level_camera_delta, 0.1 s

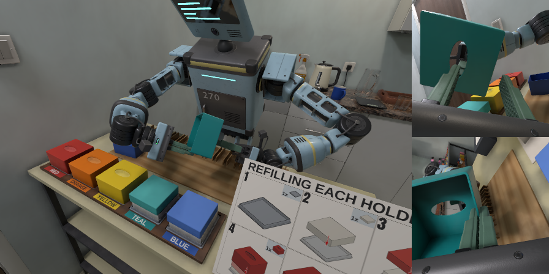R -30 343 517, 94 33 4, -27 82 -51, 1. L 71 347 583, -93 -35 -4, -21 46 86, 57. Base. Camera 1339, 3 49 87, 100 -5 0

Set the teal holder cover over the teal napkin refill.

R500500500500500500499 L484493500500499499500 B500500500
